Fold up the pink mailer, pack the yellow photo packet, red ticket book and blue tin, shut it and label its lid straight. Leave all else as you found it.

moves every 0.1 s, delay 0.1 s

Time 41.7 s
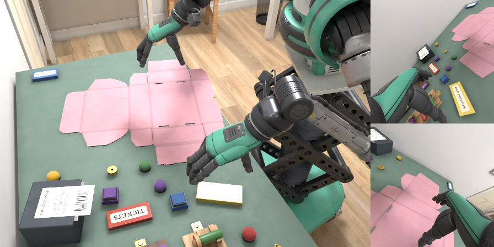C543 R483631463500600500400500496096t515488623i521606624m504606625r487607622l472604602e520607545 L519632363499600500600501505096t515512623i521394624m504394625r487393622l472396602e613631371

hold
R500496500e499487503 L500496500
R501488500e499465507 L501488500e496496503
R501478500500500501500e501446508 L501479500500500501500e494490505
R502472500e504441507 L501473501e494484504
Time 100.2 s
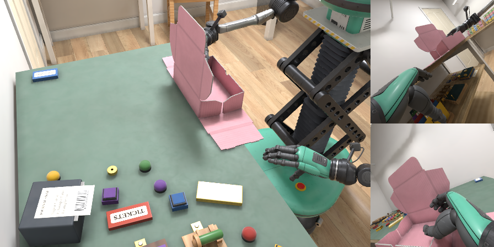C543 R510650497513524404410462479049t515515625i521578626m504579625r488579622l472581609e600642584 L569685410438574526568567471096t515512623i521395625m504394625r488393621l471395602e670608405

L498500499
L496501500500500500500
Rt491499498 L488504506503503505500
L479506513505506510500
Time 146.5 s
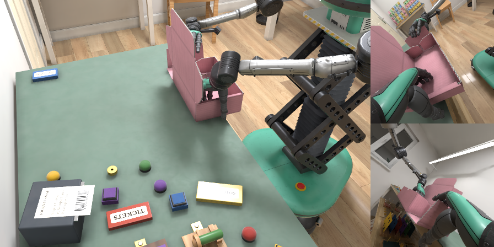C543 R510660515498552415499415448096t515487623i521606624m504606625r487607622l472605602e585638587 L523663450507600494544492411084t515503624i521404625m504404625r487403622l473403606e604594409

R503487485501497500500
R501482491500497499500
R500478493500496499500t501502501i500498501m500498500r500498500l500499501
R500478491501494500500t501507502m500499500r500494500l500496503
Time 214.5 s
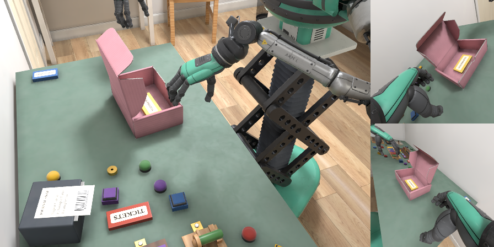C543 R459628529531593480447500415084t515497624i521596626m504596625r487597622l472597606e523582606 L505630420491600499600509503068t515494624i521411625m504411625r487411622l472409609e607602377

B500545501
B500547501
B500542501
B500530501
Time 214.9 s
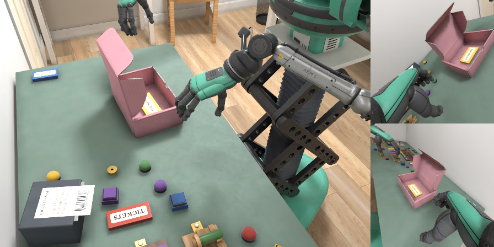C543 R466628510531593481447500415084t515497624i521596626m504596625r487597622l472597606e529582589 L512630401491600500600509503068t515494624i521411625m504411625r487411622l472409609e614602360

L499498505499500500500 B500514501
R498502505499500499500
hold
hold
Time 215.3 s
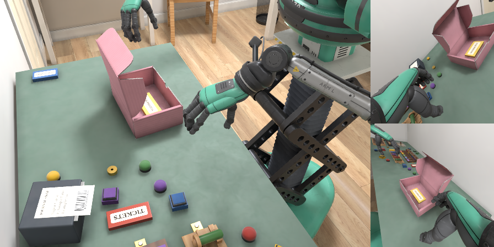C543 R468628505532593480447500415084t515497624i521596626m504596625r488597622l472597606e530582586 L514630397491600499600509504068t515494624i521411625m504411625r487411622l472409609e616602357

R501499499
L501501497
hold
hold
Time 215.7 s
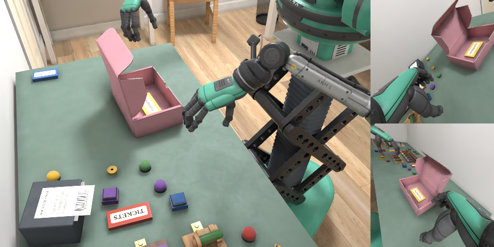C543 R468628505532593480447500415084t515497624i521596626m504596625r488597622l472597606e530582586 L514630397491600499600509504068t515494624i521411625m504411625r487411622l472409609e616602357

hold
hold
hold
L492500492498507501500
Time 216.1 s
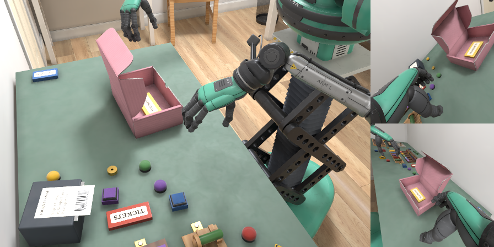C543 R467628506532593480447500415084t515497624i521596626m504596625r487597622l472597606e530582586 L514630397491600499600509504068t515494624i521411625m504411625r487411622l472409609e616602357

L484499485495514502500
L479498481494518503500
L478498481494518504500
L479499480494518504500
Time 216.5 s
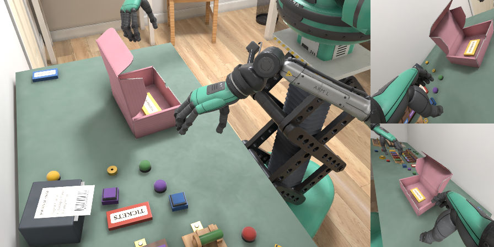C543 R467628506532593480447500415084t515497624i521596626m504596625r487597622l472597606e530582586 L507630391488599495598511484068t515494624i521411625m504411625r487411622l472409609e613601356

L479498480494518504500
L480498480494518503500
L479499481493518503500
L479500480493518503500
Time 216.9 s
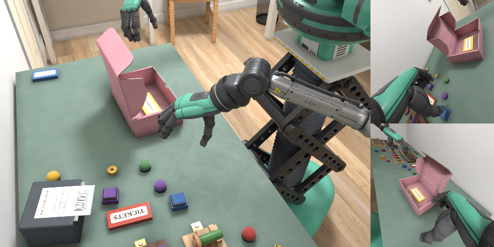C543 R468628506532593480447500415084t515497624i521596626m504596625r488597622l472597606e530582586 L499629383482598490590513459068t515494624i521411625m504411625r487411622l472409609e608601357

L479499481493518503500
L480499480494518503500
L480500481494518503500
L480502481493518504500
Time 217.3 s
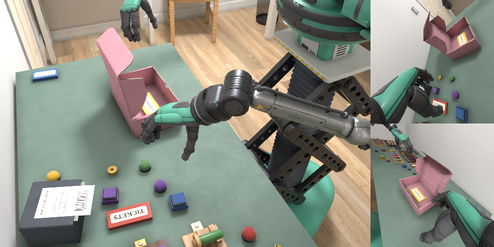C543 R467628506532593480447500415084t515497624i521596626m504596625r487597622l472597606e530582586 L490629375475596487577512437068t515494624i521411625m504411625r487411622l472409609e599602358

L480504481493518504500
L481507481493518503500
L481508481494518503500
L481510482493518503500
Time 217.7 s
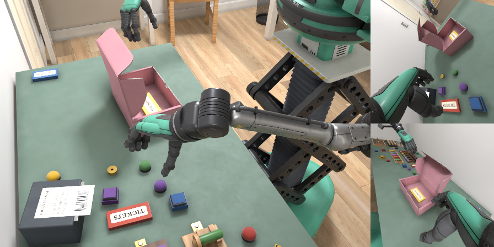C543 R467628506532593480447500415084t515497624i521596626m504596625r487597622l472597606e530582586 L482631367467594486558508419068t515494624i521411625m504411625r487411622l472409609e588602361

L482512482493518504500
L482513482493518503500
L483512483494516503500
L489507489496511502500
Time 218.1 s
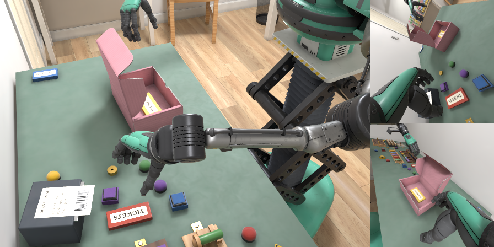C543 R468628506532593480447500415084t515497624i521596626m504596625r488597622l472597606e530582586 L474635360460591487535502406068t515494624i521411625m504411625r487411622l472409609e575599367

hold
L500500499
hold
L500503500t500497500i500503500m500503500r500503500l500503501
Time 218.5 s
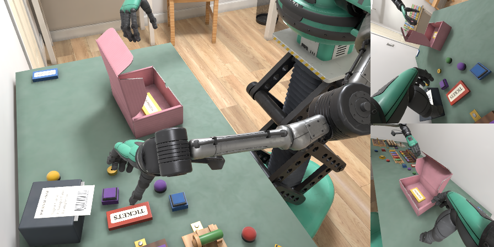C543 R467628506532593480447500415084t515497624i521596626m504596625r488597622l472597606e530582586 L472637358458590488528500404068t515494624i521411625m504411625r487411622l472409609e573598368

L500518500i500501500m500501500r500504500l500504501
L501535500t500492500i500504500m500502500r500503500
L502543500t500499500i500501500
L501541500t500494500i500504500m500503500
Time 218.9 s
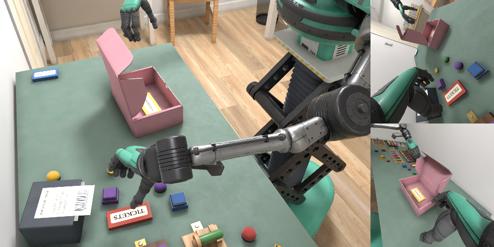C543 R467628506532593480447500415084t515497624i521596626m504596625r487597622l472597606e530582586 L472646358458590488529500404061t515489624i521414625m504413625r487415622l473413610e573602370

L501537501t500502500i500501500
L500532500
L500523500
L500515500
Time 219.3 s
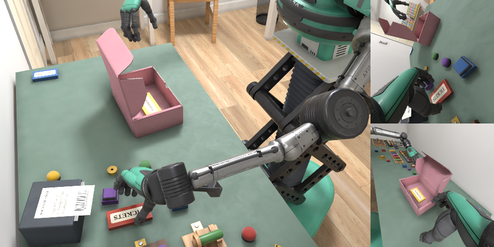C543 R467628506532593480447500415084t515497624i521596626m504596625r488597622l472597606e530582586 L472661358458590488529500404060t515490625i521416625m504416625r487415622l473413610e570605374

L501511500
L501510500
L500506500
hold
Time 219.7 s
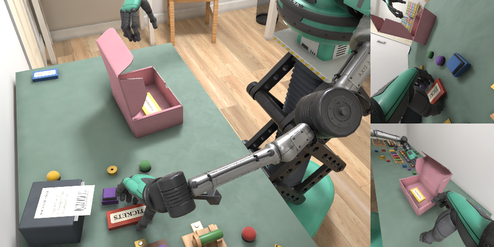C543 R468628506532593480447500415084t515497624i521596626m504596625r488597622l472597606e530582586 L472664358458590488529501404060t515491624i521416625m504416625r487415622l473413610e569605375

L500505500t500495500i500506500m500505500r500506500l500504500
Lt500489500i501511500m500511500r500511500l500510500
Lt500489500i501512500m500512500r500512500l500510499
Lt500498500i501505500m500503500r500504500l500504499
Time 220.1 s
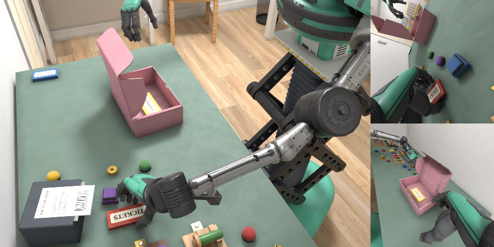C543 R468628506532593480447500415084t515497624i521596626m504596625r488597622l472597606e530582586 L472664358457590489528502404047t515484625i520419625m504423625r487423622l473421610e569605375

L501505497498500499500t500496499i500504500m500499500r500502500l500503500
Lt501489498i500506499m500501499
Lt501484497i500510499m500503499
Lt501488498m500505499
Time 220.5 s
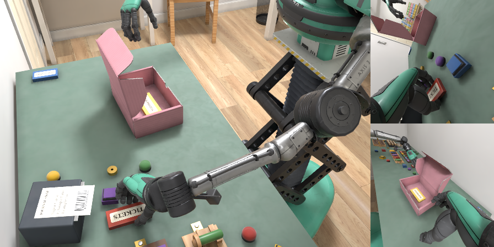C543 R468628506532593480447500415084t515497624i521596626m504596625r487597622l472597606e530582586 L472664358457590489528501404041t516478624i520421625m504424625r487427622l473425609e569605375

L501500498t500488498i501513499m500508499r500503500l500502500
L501491498
L500478498t500486497r500503500l500503500
L499463499t501487497i500509498m500504499e509491487
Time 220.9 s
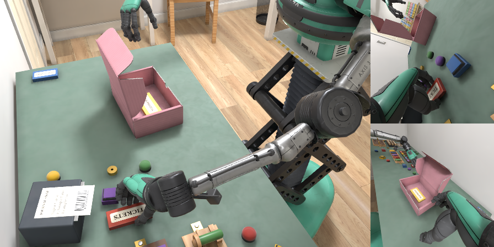C543 R467628506532593480447500415084t515497624i521596626m504596625r487597622l472597606e530582586 L472662358458590488528500404039t515479624i521424626m504427625r487430622l473427609e571605373

L500452500t501490498i499508499m500503499e509487485
L500446501e507485486
L500455500t501489498
L500477500t501487497i500509498
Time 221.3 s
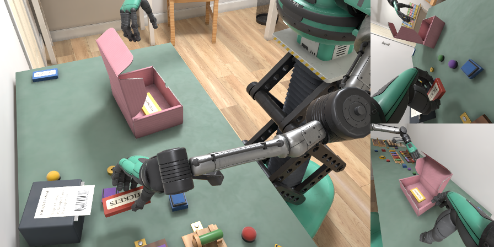C543 R468628506532593480447500415084t515497624i521596626m504596625r488597622l472597606e530582586 L472643358458590487528500404039t515479624i521423626m504427625r487431622l473429609e573600368

Lt501485497i500510498m501504499
L500500500i500511498
hold
L504493509
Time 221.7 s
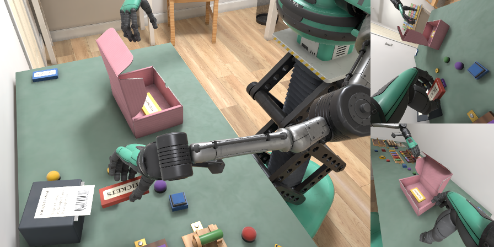C543 R467628506532593480447500415084t515497624i521596626m504596625r488597622l472597606e530582586 L472640358458590487528500404039t515478624i521423625m504427625r487431622l473429609e573599368

L512481524500499500500
L519474537500498500500
L522474542501497500500t502487497i499510498
L522481545501497500500t502485497
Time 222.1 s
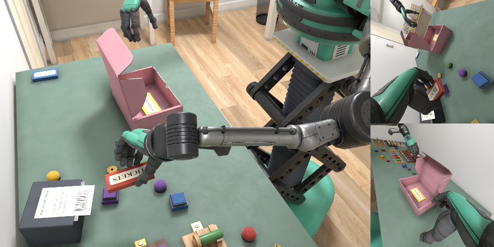C543 R467628506532593480447500415084t515497624i521596626m504596625r488597622l472597606e530582586 L477633368458590486530499405039t515478624i521423625m504427625r487431622l473429609e583602363

L523489546
L523496547500498500500i499511499
L524500548501498500500e521503495
L525501550501498500500
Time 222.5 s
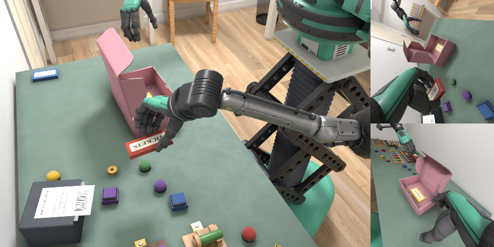C543 R467628506532593480447500415084t515497624i521596626m504596625r487597622l472597606e530582586 L486629387459590485534499406039t516478624i521423625m504427625r487431622l473429609e592604361

L525502550501498500500t501491498i499508498m500503499
L523502549500498500500t501490498i499509498
L520502549501498500500
L514503549501498500500i500508499m500502500
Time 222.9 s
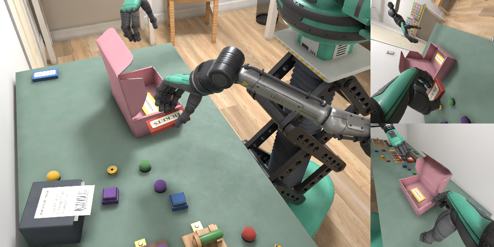C543 R468628506532593480447500415084t515497624i521596626m504596625r487597622l472597606e530582586 L496630407459590483537500407039t516479624i520423625m504427625r487431622l473429609e596606361

L507504548
L499505548500498500500
L491506548500498500500
L483507548500498500500
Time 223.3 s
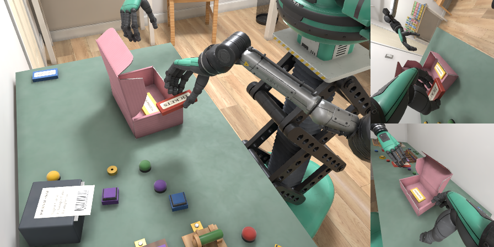C543 R468628506532593480447500415084t515497624i521596626m504596625r487597622l472597606e530582586 L498632426460590483540500408039t516479624i521423625m504427625r487431622l473429609e588612367

L477507546500498500500t501488498i500509499m500503499
L473509544t501486497i500510498
L471511539500499501500t501484497i499511498m500504499
L469515533500499501500
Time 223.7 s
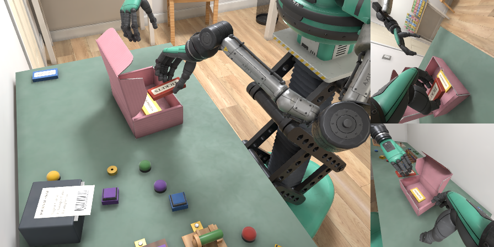C543 R467628506532593480447500415084t515497624i521596626m504596625r487597622l472597606e530582586 L488636445461590482542500409039t516479624i521424625m504427625r487431622l473429609e574616380

L467519525i499512498m500505499r500501500l500501500
L469524518
L474528511
L482532506
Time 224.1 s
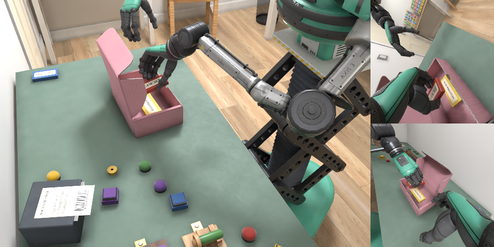C543 R467628506532593480447500415084t515497624i521596626m504596625r488597622l472597606e530582586 L475644455461590481543500410038t515479624i520424625m504427625r487431622l473430610e566617391

L491536502
L497533499
L499524498
L499515499t500489498i500509499m501503499
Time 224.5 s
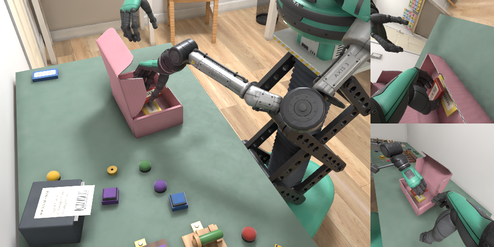C543 R467628506532593480447500415084t515497624i521596626m504596625r488597622l472597606e530582586 L471657455460590481543500410038t515479624i520424625m504427625r487432622l473430610e567620394

L500512500
L501509500
Lt500487498
L501505499t501485497i500509499
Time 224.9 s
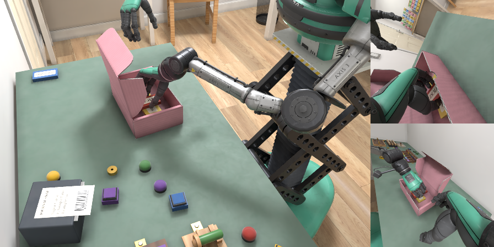C543 R468628506532593480447500415084t515497624i521596626m504596625r487597622l472597606e530581586 L471660456459589482543501410039t515480624i521424625m504428624r487432622l473430610e568621394

Lt501483496i500510498m500504500
Lt501482496
Lt500491498i500505499m500502500
L500503499t500501500i500500501m501500500
L500502499t500501500i500499500m500499500r500499500l500499500
L500501499t500501500i500498500m500498500r500498500l500498500
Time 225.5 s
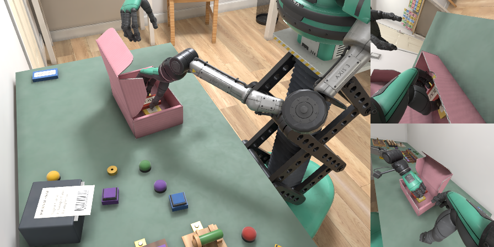C543 R468628506532593480447500415084t515497624i521596626m504596625r487597622l472597606e530582586 L471661456459590482543501409041t515481624i521423626m504428624r487431622l473430610e568621394

Li500499500
L500499499t500501500i500498500m500497501r500498500l500498500
L501488499t500508500i500492500m501491501r500490500l500491500
L502469500t500508500i500490500m501491501r500487500l500487500
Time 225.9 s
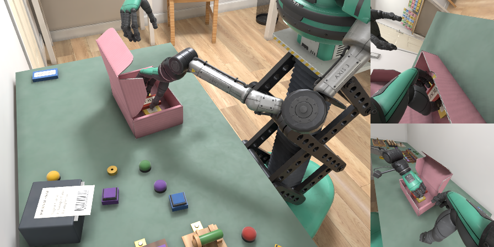C543 R467628506532593480447500415084t515497624i521596626m504596625r487597622l472597606e530582586 L471659455460590482543500410048t515484624i521420626m504423624r487427622l473425610e567621394

L507456498i500496500m500494501
L515454495t500502500i500501500
L524461490500499499500i500503500
L533469485501498499500
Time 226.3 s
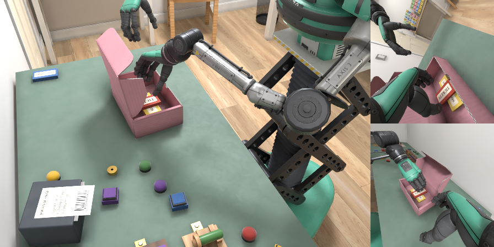C543 R467628506532593480447500415084t515497624i521596626m504596625r487597622l472597606e530582586 L477642454460590481543500410058t515490624i521416626m504417625r487417622l473415610e567617389

L535477478503496498500
L532484471505494496500
L526489465507491494500t500502500i500498500m500498500r500497500l500497500
L521493461508488492500
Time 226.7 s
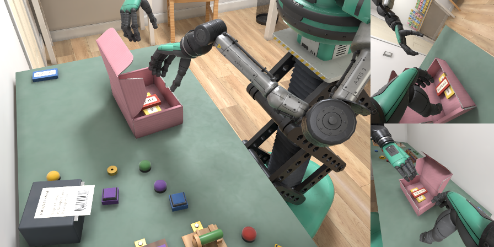C543 R468628506532593480447500415084t515497624i521596626m504596625r488597622l472597606e530582586 L490635443465592484550504413059t515490624i521417626m504417625r487416622l473413610e578617378

L518495458510486492500m500498500r500498500
L517496457510486492500
L517496457510486492500t500503500i500497500m500497500r500497500l500498499
L517496458510486492500
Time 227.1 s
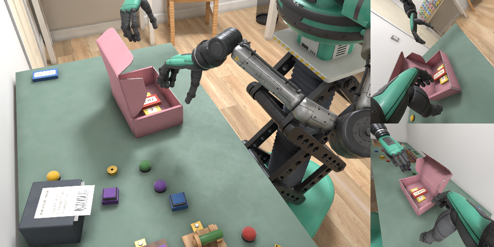C543 R467628506532593480447500415084t515497624i521596626m504596625r487597622l472597606e530582586 L498633426477597492566509426063t515492624i521414626m504414625r487413622l473412609e590615370

L517495458510486492500t500503500
L517496457510486492500
L517496457510487492500t500503500i500497500m500497500r500497500l500497499
L517496458510487492500t500503500
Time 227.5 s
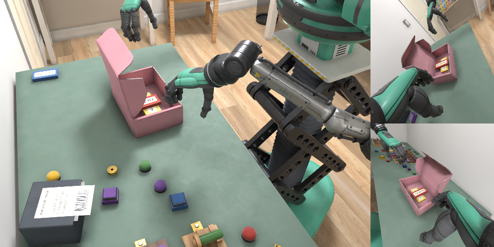C543 R467628506532593480447500415084t515497624i521596626m504596625r487597622l472597606e530582586 L505631410488599503580512441069t515495624i521412626m504412625r487411622l473409608e604611363

L517495458510486492500
L518496457510486492500l500500501
L518497457509486492500t500503500i500497500m500497500r500497500l500498500e529478488
L518496457509487492500l500498499
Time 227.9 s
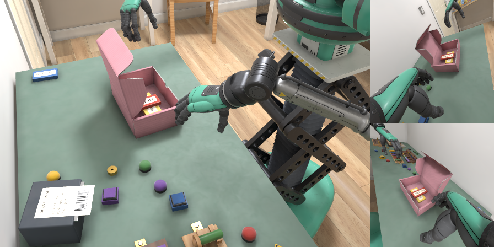C543 R467628506532593480447500415084t515497624i521596626m504596625r487597622l472597606e530582586 L513629393496599516591510460074t515498624i521409626m504409625r487408622l473407608e616604358

L518496457510487492500t500505500i500495500m500495500r500495500l500496498
L517496457510486492500
L518497458510486492500
L518497458510486492500
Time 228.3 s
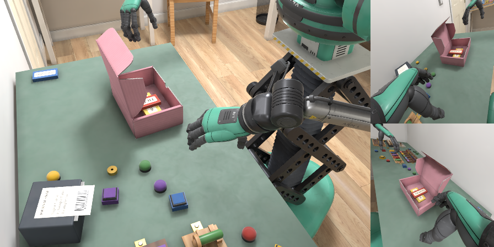C543 R467628506532593480447500415084t515497624i521596626m504596625r488597622l472597606e530582586 L520627376502595530598504479084t515503624i521404626m504404625r487403622l473403606e626594355

L515497466508490494500
L508498482504495497500
hold
hold
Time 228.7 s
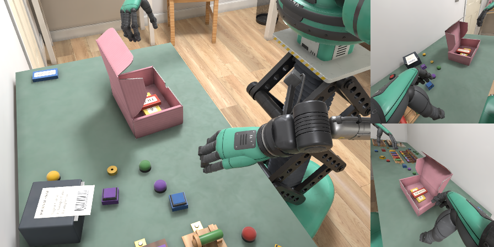C543 R468628506532593480447500415084t515497624i521596626m504596625r487597622l472597606e530582586 L524627368504593538599501488084t515503624i521404626m504404625r487403622l473403606e629590355

hold
B500494500
B500483500
B500470500
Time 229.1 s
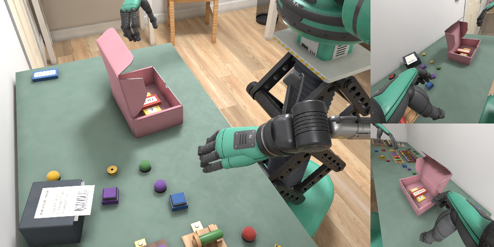C543 R467627507532593481447500415084t515497624i521596626m504596625r488597622l472597606e529582588 L524627369504592538599501488084t515503624i521404626m504404625r487403622l473403606e628590357

B500460500
B500451500
B500445500
B500443500
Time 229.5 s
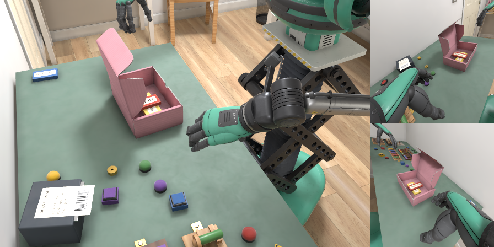C543 R460628525532593480447500415084t515497624i521596626m504596625r488597622l472597606e522582606 L516627388504593538599500488084t515503624i521404626m504404625r487403622l473403606e621590374

B500444499
B500448499
B500454500
B500462500
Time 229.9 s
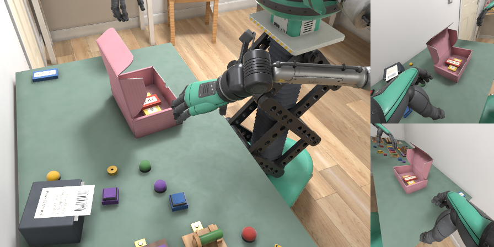C543 R451628546532593480447500415084t515497624i521596626m504596625r488597622l472597606e514582626 L508626408504593537599500488084t515503624i521404626m504404625r487403622l473403606e613590394

B500473500
B500486500
hold
hold
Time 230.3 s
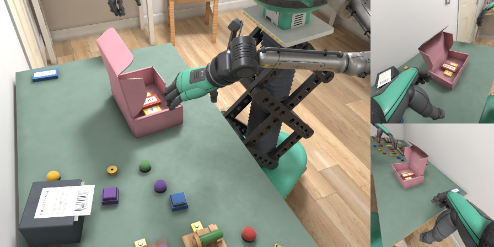C543 R449628553532593480447500415084t515497624i521596626m504596625r488597622l472597606e512582633 L505626415504593537599500488084t515503624i521404626m504404625r487403622l473403606e611590401

hold
hold
hold
hold
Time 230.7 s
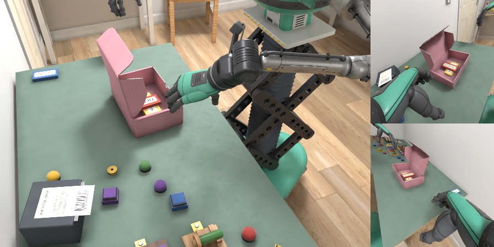C543 R449628552532593480447500415084t515497624i521596626m504596625r488597622l472597606e512582632 L506627414504593537599500488084t515503624i521404626m504404625r487403622l473403606e611590401

hold
hold
R490499489501496507500
R479499480502491513500
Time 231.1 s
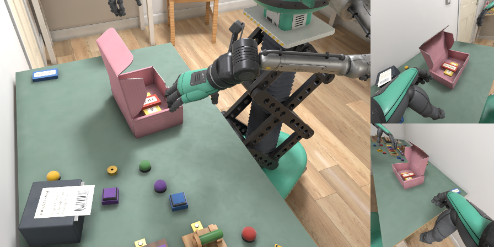C543 R448628551530594481449499414084t515497624i521596626m504596625r487597622l472597606e511583631 L506627414504593537599500488084t515503624i521404626m504404625r487403622l473403606e611590401

R473499475502489516500
R473500475502489516500t500502500i500498500m500498500r500498500l500499501
R474500475502489517500t500506501i500499500m500499500
R474500475502489517500t500502500i500499500m500499500
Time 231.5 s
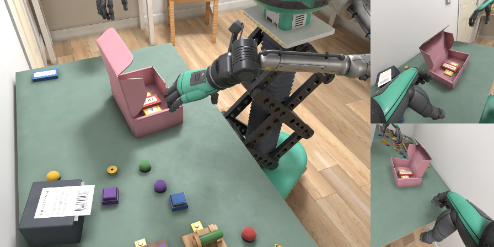C543 R436628541511599487464492407080t515500624i521595626m504595625r488596622l472596607e502591622 L506627415504593537599500488084t515503624i521404626m504404625r487403622l473403606e611590401

R474499475502490517500
R474500475502490517500
R474500475502489517500
R474501476502489517500t500502500i500498500m500497500r500498500l500497501
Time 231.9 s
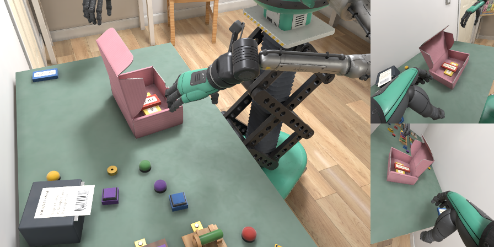C543 R425628531489599490481488403080t515500624i521595626m504595625r488595622l472596607e495595611 L506627415504593537599500488084t515503624i521404626m504404625r487403622l473403606e611590401

R474500476502489517500t500505501i500499500m500499500r500497500
R474501476502489517500t500511501i500496501m500497500l500499501
R474500475501489517500t500501500i500501500m500499500e488501476
R474502476501490517500t500503500i500499500m500499500r500499500
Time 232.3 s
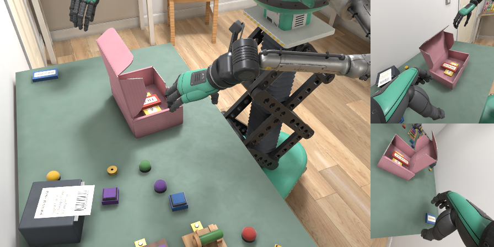C543 R413629521468594489500488401070t515507625i521592626m504592625r488592622l472594607e490596601 L506627415504593537599500488084t515503624i521404626m504404625r487403622l473403606e611590401

R474504477502490517500t500495499i500499499m500499500l500499500
R475506477502489517500
R475509477502489517500
R475511477502489517500l500498501
